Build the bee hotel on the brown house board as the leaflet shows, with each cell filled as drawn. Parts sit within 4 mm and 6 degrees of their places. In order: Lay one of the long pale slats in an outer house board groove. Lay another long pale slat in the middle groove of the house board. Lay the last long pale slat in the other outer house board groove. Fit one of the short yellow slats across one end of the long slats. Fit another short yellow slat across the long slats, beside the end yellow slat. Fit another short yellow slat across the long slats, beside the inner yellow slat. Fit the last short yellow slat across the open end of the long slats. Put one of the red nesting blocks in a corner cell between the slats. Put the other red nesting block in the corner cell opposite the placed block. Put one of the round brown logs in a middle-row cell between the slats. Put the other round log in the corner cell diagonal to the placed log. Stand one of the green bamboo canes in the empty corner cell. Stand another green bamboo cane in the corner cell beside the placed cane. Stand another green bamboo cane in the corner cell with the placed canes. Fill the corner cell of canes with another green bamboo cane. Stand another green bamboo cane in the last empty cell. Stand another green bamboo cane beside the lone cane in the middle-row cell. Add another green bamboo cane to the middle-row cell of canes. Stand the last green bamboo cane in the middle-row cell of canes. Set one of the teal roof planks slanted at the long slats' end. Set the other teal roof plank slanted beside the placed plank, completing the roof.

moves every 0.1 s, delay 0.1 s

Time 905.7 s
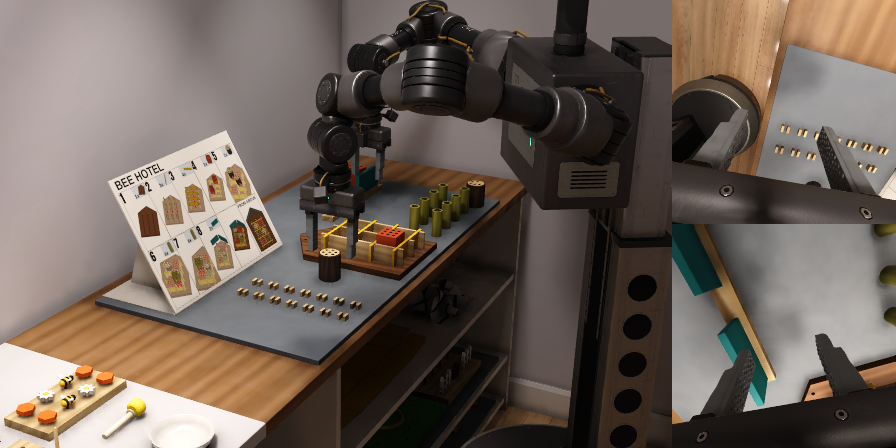C521 R522704857500600500582500442060e562615894 L499683678500600500411500546068e540591637

R492503559501502501500e523505511
R491503559501503501500e519503509
R491503558e513504506
R491503557500502500500e507502503
R491503555501502500500
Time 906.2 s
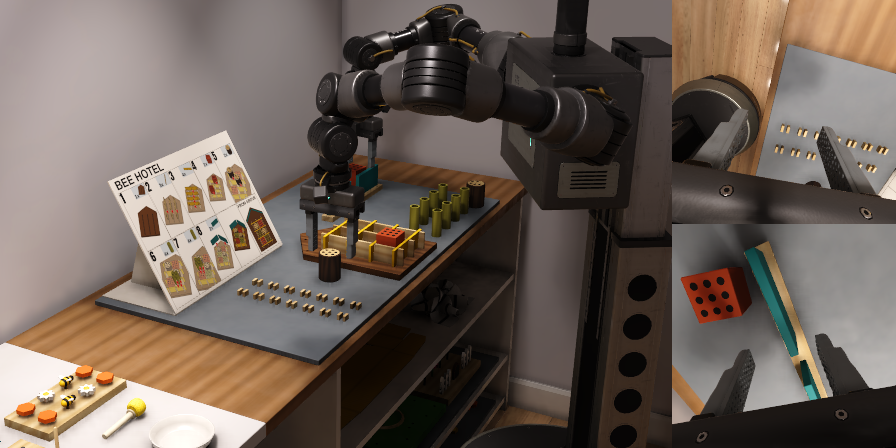C521 R518706888500600499580500439060e574618899 L499683678500600500411500546068e540591637

R492502548501503500500
R494501538
R496500521
hold
R499499500
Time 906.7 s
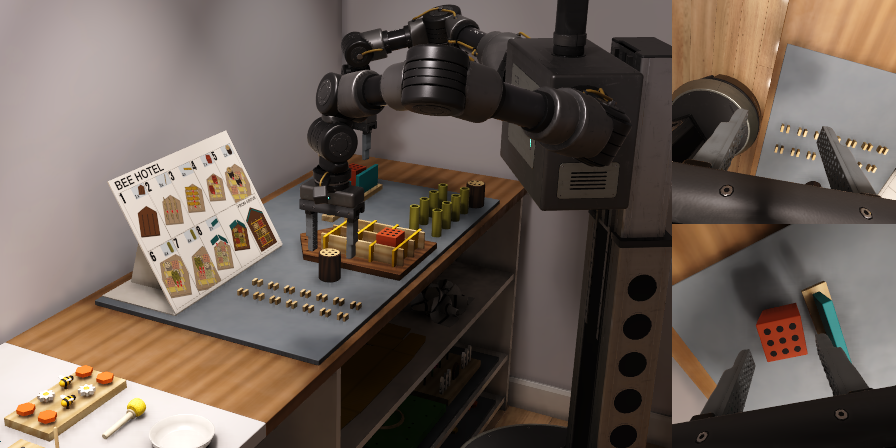C521 R515707904500600500578500437060e572618899 L499683678500600500411500546068e540591637

hold
hold
R499511500
R498523499500501500500
R498529499
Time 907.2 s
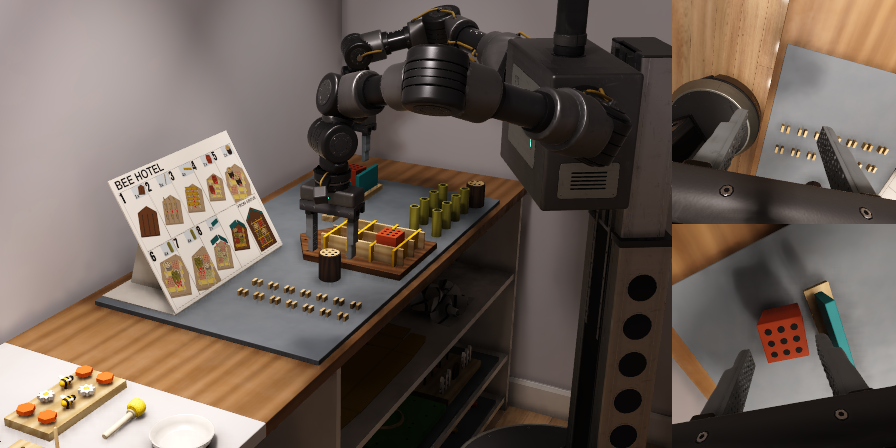C521 R515710904500600500578500437060e572619899 L499683678500600500411500546068e540591637

R499526499
R500516500
hold
R500500500500500501500
hold
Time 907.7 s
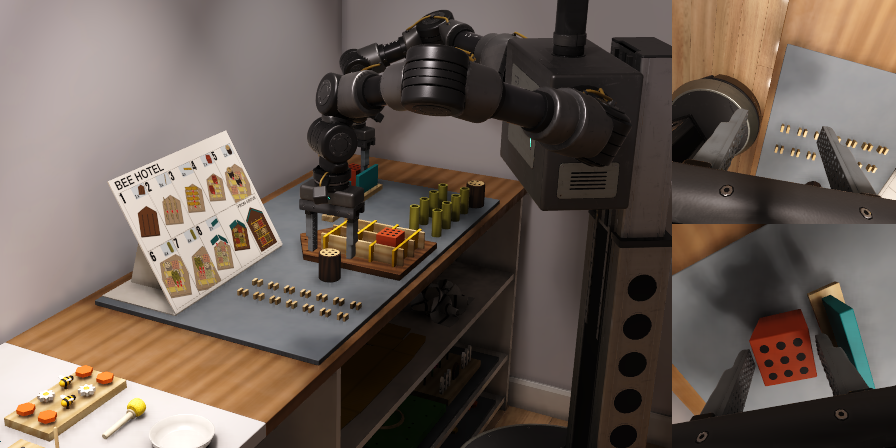C521 R515718904500600500577500437060e569622898 L499683678500600500411500546068e540591637

hold
R500499500500500500479
hold
hold
hold
hold
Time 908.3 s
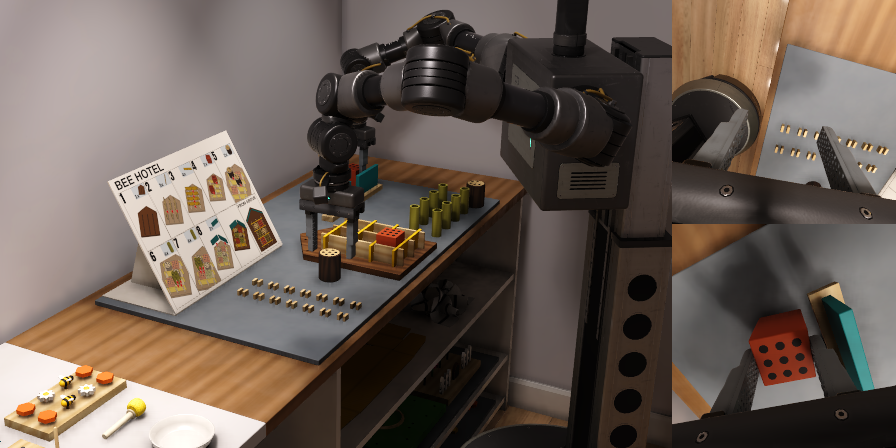C521 R515718904500600500577500437048e569622898 L499683678500600500411500546068e540591637

hold
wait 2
R500487499
R500473499
R499456499
R500448497
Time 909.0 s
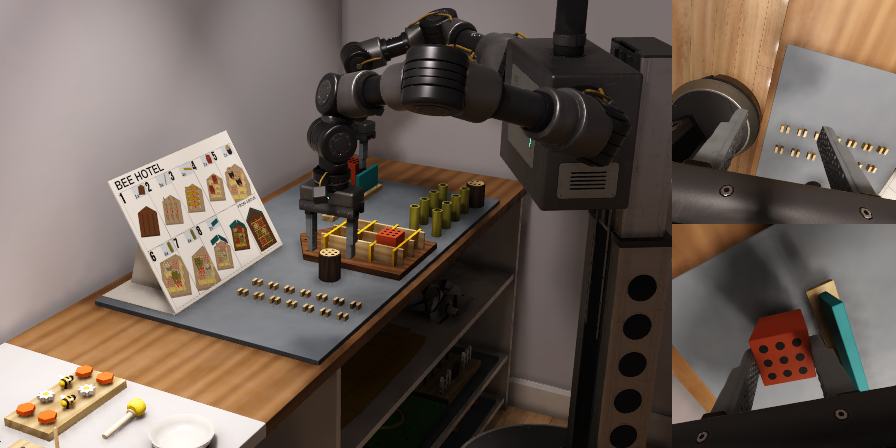C521 R514712904500600500577500437048e571621898 L499683678500600500411500546068e540591637

R500448485500499500500
R500458470500498499500e502482499
R500476455500497499500e497484497
R500491445500497499500e493489496
R501500440500497500500e488494494
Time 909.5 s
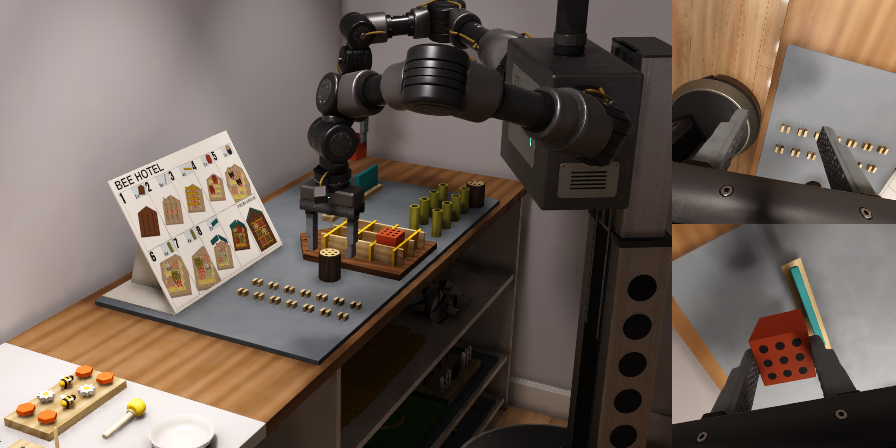C521 R514692891500600501579501439048e573613899 L499683678500600500411500546068e540591637

R501503440499497500500e483493491
R500503439499497500500
R501503439499497500500
R500503439499496500500
R500503439
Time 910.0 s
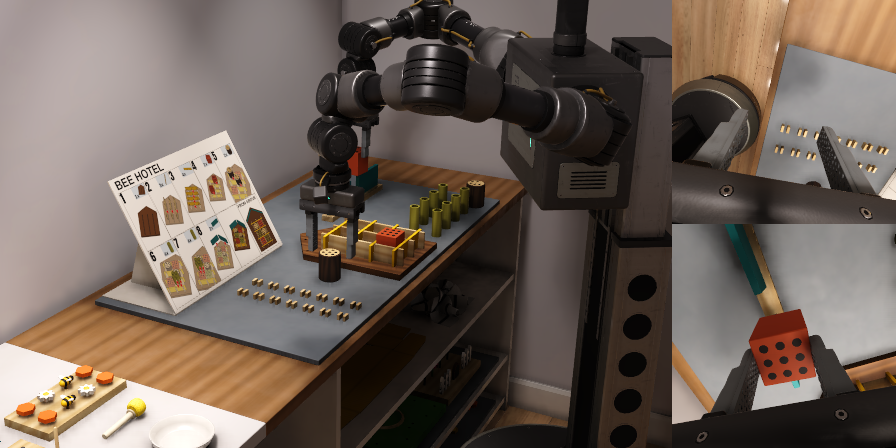C521 R514694859499600501583501444048e562609892 L499683678500600500411500546068e540591637

R500503439499497500500
R500503439499496500500e463489470
R500503439499496500500
R501503439499497499500
R501503440499497499500
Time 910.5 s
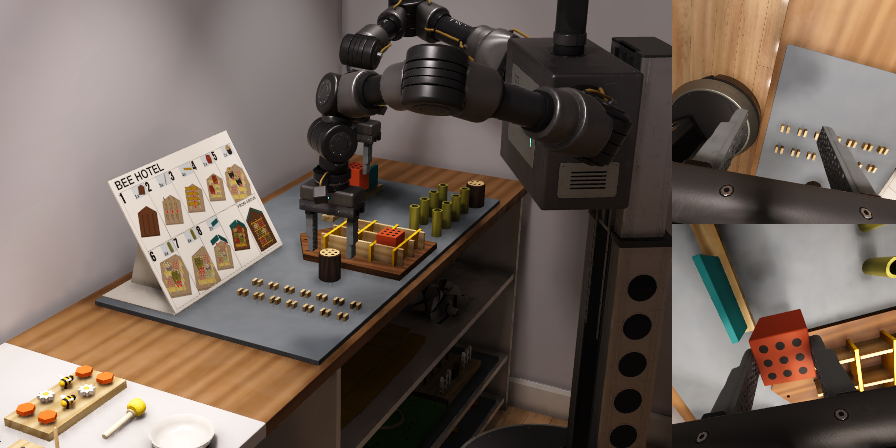C521 R514695832499600501585501448048e547605881 L499683678500600500411500546068e540591637

R500503441500497500500
R500504442500497500500e465496453
R501507444500497500500e468499452
R501514462499498500500e479506468
R501521482
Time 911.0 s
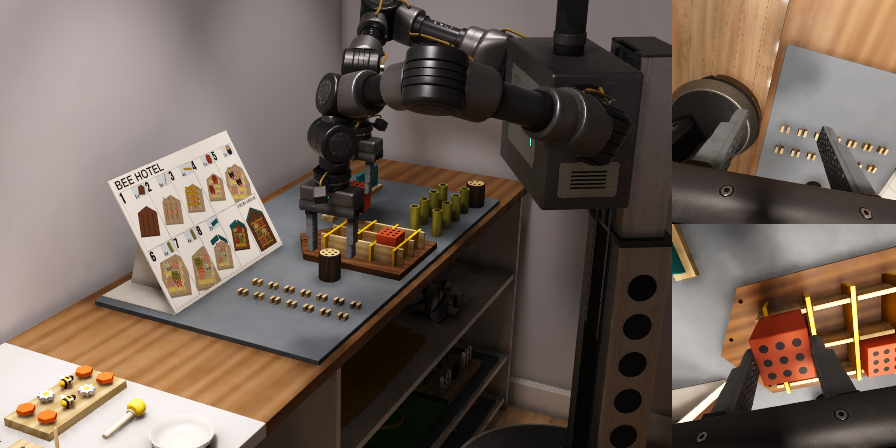C521 R514698803500600501588500452048e529604859 L499683678500600500411500546068e540591637

R500517497
R500508502
R500501501
hold
hold
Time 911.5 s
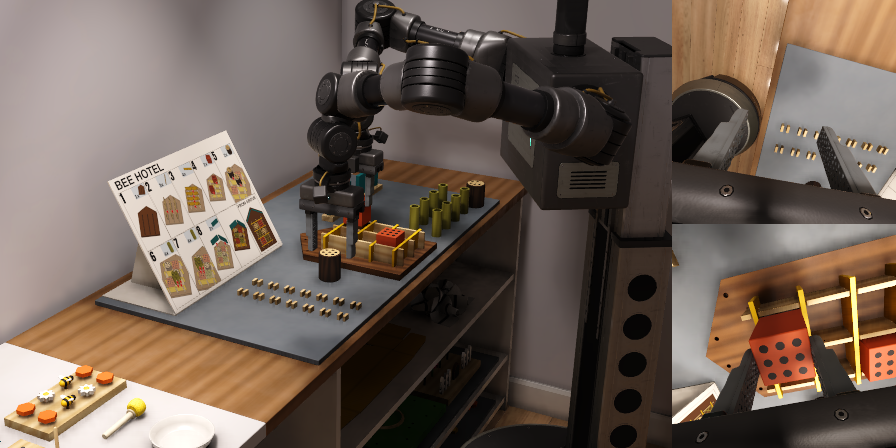C521 R514703801500600500588500452048e526608855 L499683679500600500411500546068e540591637

hold
R499502501500499500500
R499504500
R499506500
R499507499
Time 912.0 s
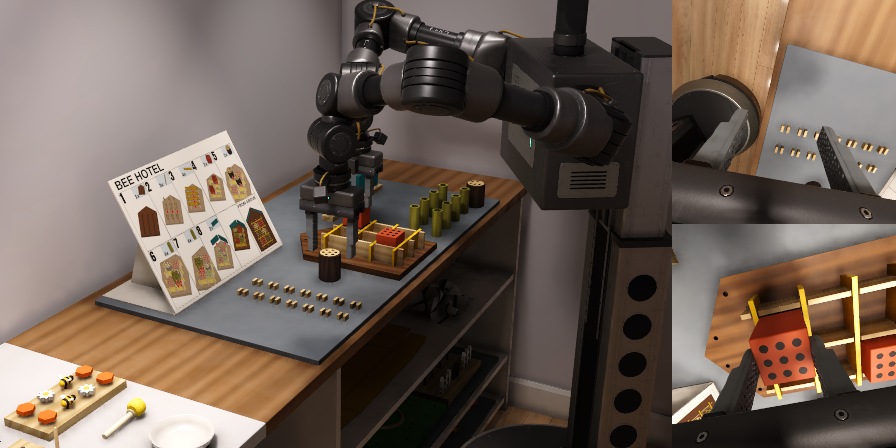C521 R514704801500600500588500453048e525609855 L499683678500600500411500546068e540591637

R500513500
R501519500
R501521501
R500518500
R500512500
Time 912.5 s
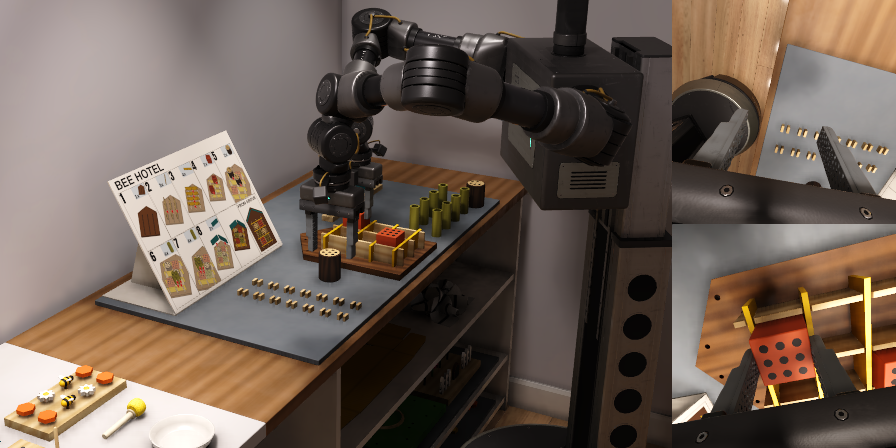C521 R514712801500600500588500453048e524614854 L499683678500600500411500546068e540591637

R500507500
hold
hold
R500501500
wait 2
R500501500500500500520
hold
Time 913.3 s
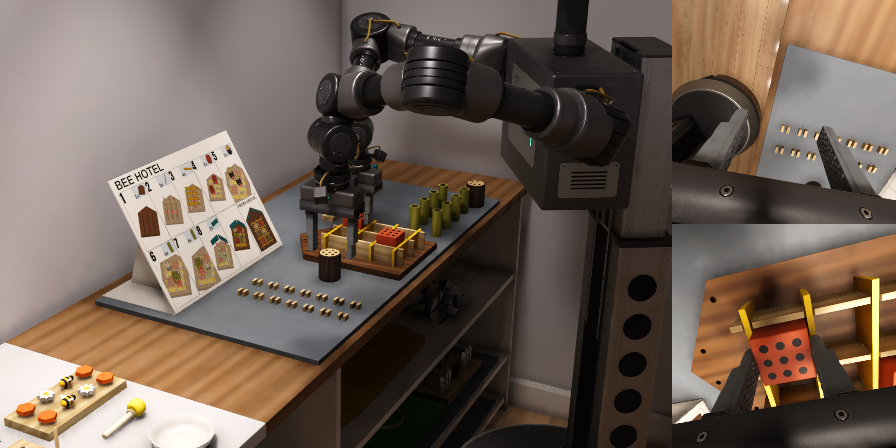C521 R514714801500600500588500453048e524617853 L499683678500600500411500546068e540591637

R500500500
hold
hold
hold
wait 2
R500493500
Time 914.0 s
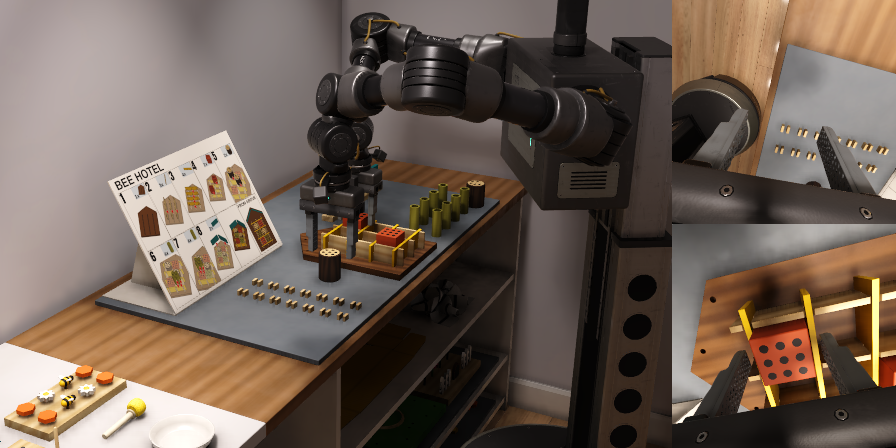C521 R514715801500600500588500453068e523617853 L499683678500600500411500546068e540591637

R500485500
R500480500
R501481500
R500488500
R500495500
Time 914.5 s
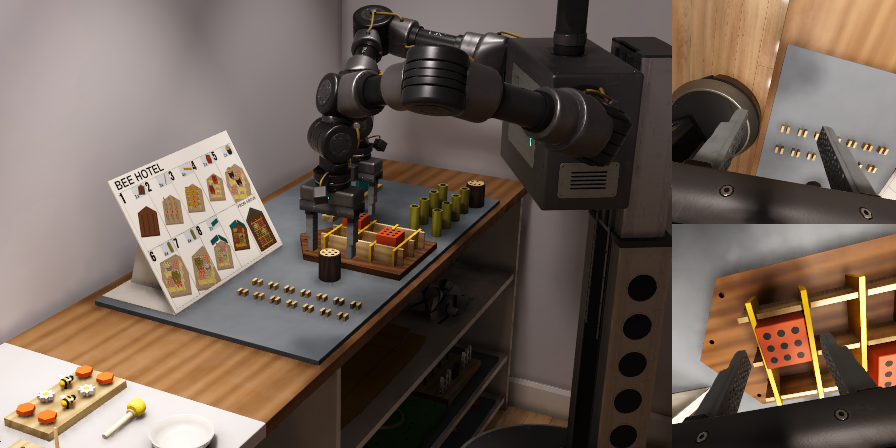C521 R514707801500600500588500453068e524612854 L499683678500600500411500546068e540591637

hold
hold
hold
B500500497
B500500487
B500500473
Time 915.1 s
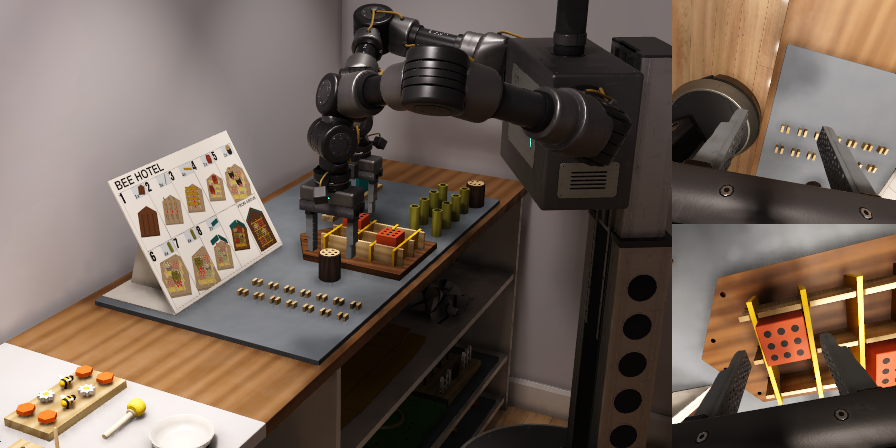C521 R514707801500600500588500453068e525611855 L499683679500600500411500546068e540591637

R501501502 L500500502 B500500458
L500499503 B500500446
L500499503 B500500438
B500500431
R501499500 L500500500 B500500426
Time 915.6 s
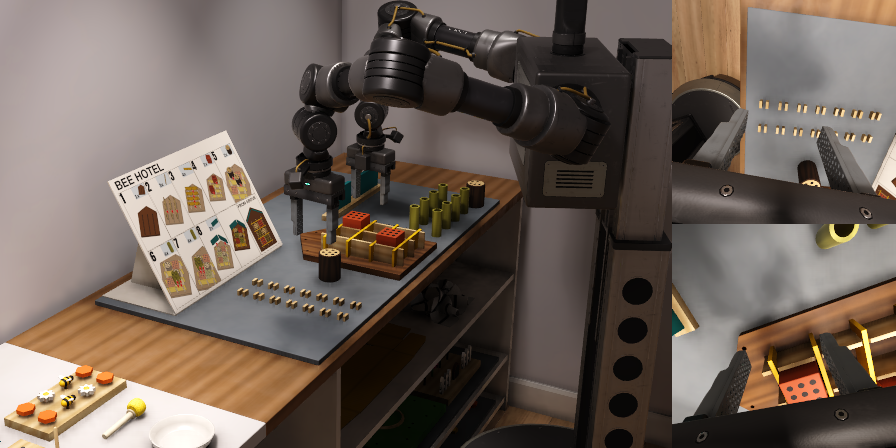C521 R524707819500600500580500439068e543612870 L490683701500600500420500560068e523591653

B500500425
L500500501 B500500426
R500500501 B500500431
B500500438
B500500449
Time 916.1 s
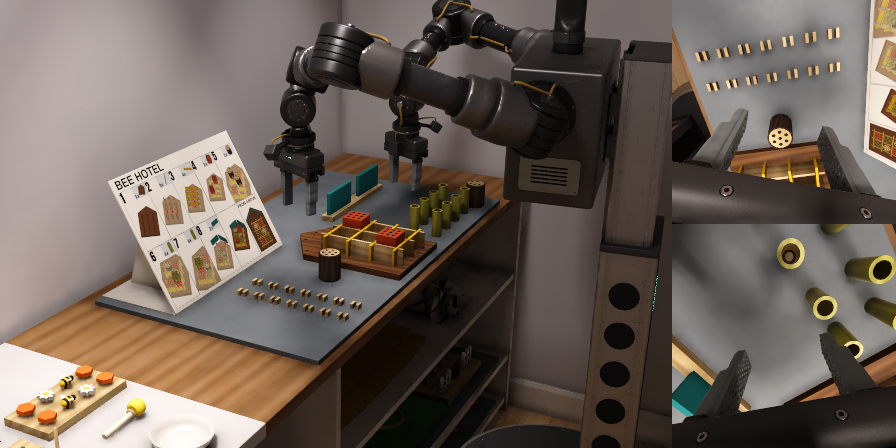C521 R548707845500600500560500420068e580611889 L482683741500600500439500579068e502591686

L500500498 B500500460
R499499498 B500500473
L500500498 B500500487
R498500498 L500500497
R499500499
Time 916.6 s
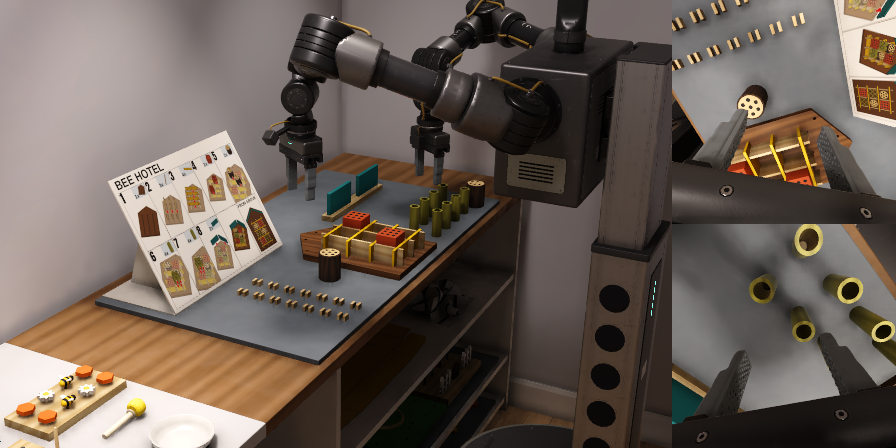C521 R561707855500600500549500413068e599611894 L483683760500600500450500586068e495591703

hold
hold
L500499501
hold
hold
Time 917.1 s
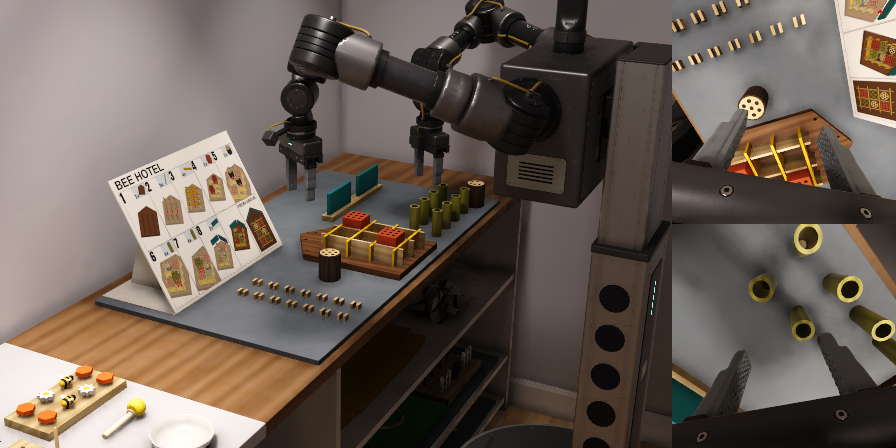C521 R561707855500600500550500413068e598612894 L483683759500600500449500586068e495591703

hold
R512500505500502500500 L501507488
R525500512500504500500 L501515476500501500500
R540500519500506500500 L502523461500502500500
R548500522500506500500 L502527454500502500500
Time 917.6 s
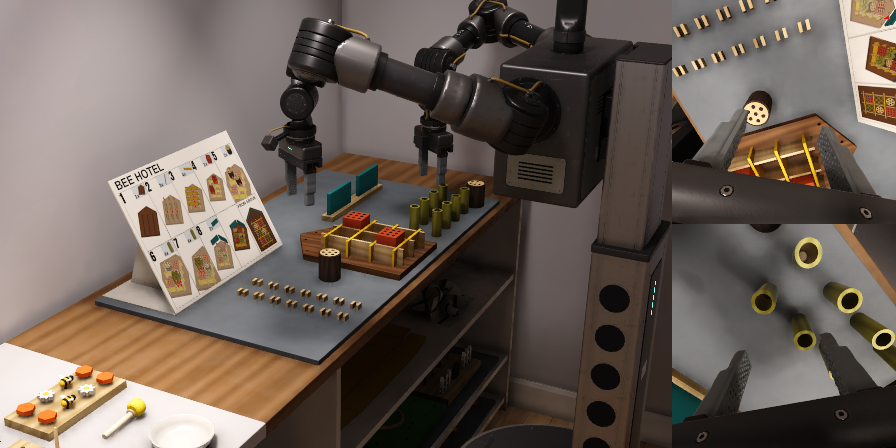C521 R567707858500600500546500411068e607612899 L483687753500600500450500587068e494595695

R553501524500507500500 L502530449500502500500
R552501523500507500500 L502530450500502500500
R544501520500507500500e552501513 L501525458500502500500
R535500516500505499500e541501508 L501521466500502500500e503519469
R520500509500503499500e524501504 L500512481e502514481
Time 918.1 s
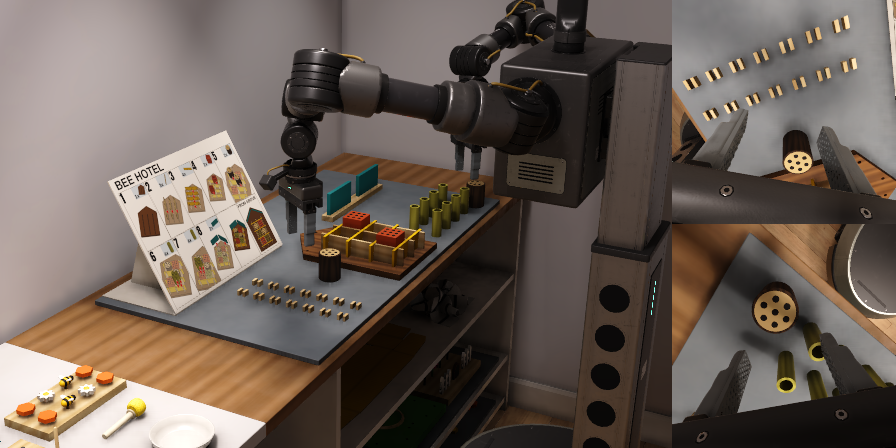C521 R589707868499600500537500407068e629614906 L483699732500600500453500588068e494603678

L500505492e501508492
hold
R499500501
hold
R500505500
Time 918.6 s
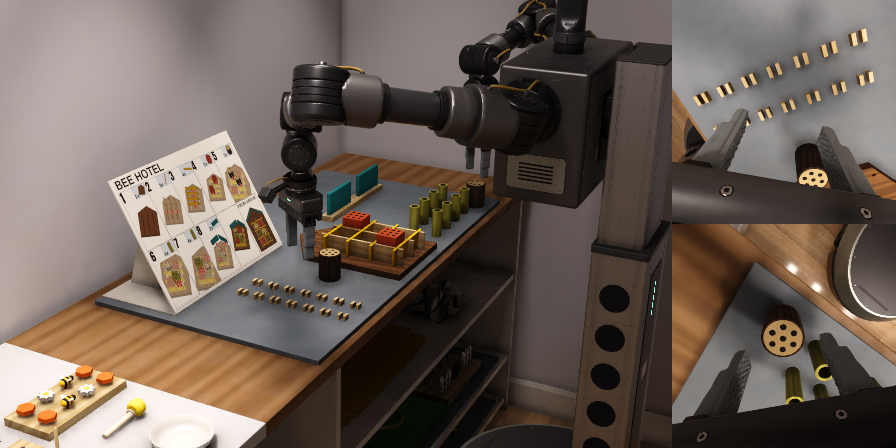C521 R594707870500600500534500406068e635614907 L483702727500600500454500589068e494606673

R500515501
R500524501500499500500
R500526501
R500520500
R500510500
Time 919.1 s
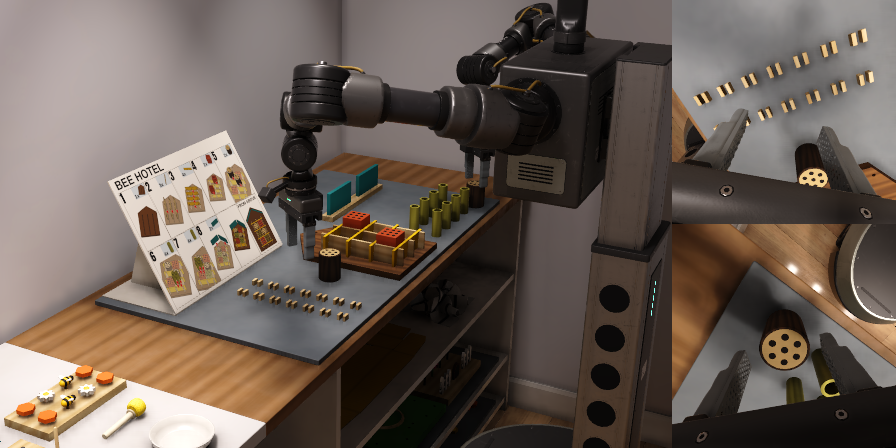C521 R594715871500600500535500406068e634619907 L483702727500600500454500589068e494606673

hold
hold
R500500500
R500500500500500500471
hold
hold
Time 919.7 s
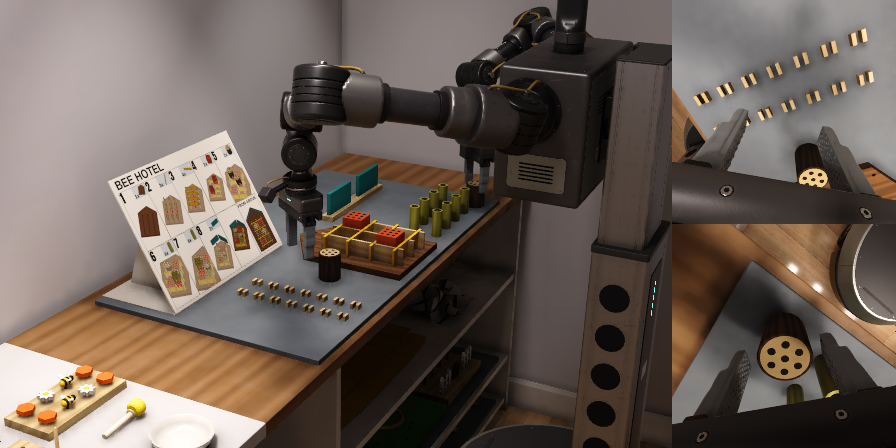C521 R594718871500600500535500406068e633621907 L483702727500600500454500589068e494606673

hold
hold
hold
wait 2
R500487500
R500473500
